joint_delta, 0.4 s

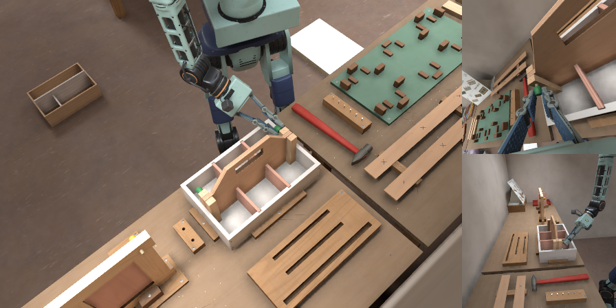R joints 48 46 7 137 -94 -48 -141, 390 -20 126, 48 63 -61, 35 -77 -53, 16. Torso joints 427. Base. Camera 1050 -235 1092, -53 6 -84, 27 96 -10

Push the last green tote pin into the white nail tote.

R489501509492515508508484 B500500500
